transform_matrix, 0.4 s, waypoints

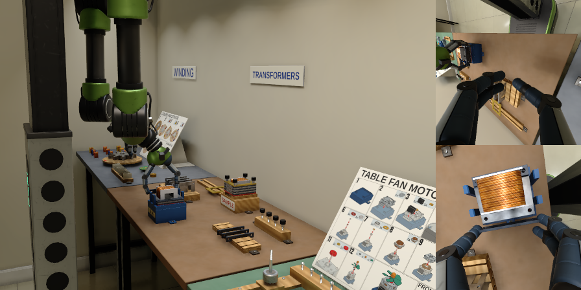R 265 56 913, 0 -26 -96, -99 10 -3, 89, tips 0 -54 145, 12 55 146, -12 49 147. L 244 403 991, 0 -65 -76, 0 76 -65, 13, tips 0 16 146, 12 -14 147, -12 -14 146. Base. Camera -216 -1375 1340, 44 88 -17, 90 -44 2
right matrix: -0.104 -0.995 -0.002 0.265 -0.959 0.101 -0.265 0.056 0.263 -0.025 -0.964 0.913; gripper: 0.089; thumb: 0.000 -0.054 0.145; index: 0.012 0.055 0.146; middle: -0.012 0.049 0.147
left matrix: -1.000 -0.002 0.002 0.244 -0.003 0.764 -0.645 0.403 0.000 -0.645 -0.764 0.991; gripper: 0.013; thumb: 0.000 0.016 0.146; index: 0.012 -0.014 0.147; middle: -0.012 -0.014 0.146
base: 0.000 0.000 0.000

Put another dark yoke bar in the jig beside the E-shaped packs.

right matrix: -0.104 -0.995 -0.002 0.266 -0.959 0.101 -0.263 0.047 0.262 -0.025 -0.965 0.907; gripper: 0.074; thumb: 0.000 -0.051 0.145; index: 0.012 0.050 0.146
left matrix: -1.000 -0.002 0.002 0.244 -0.003 0.764 -0.645 0.403 -0.001 -0.645 -0.764 0.991; gripper: 0.012; middle: -0.012 -0.013 0.147
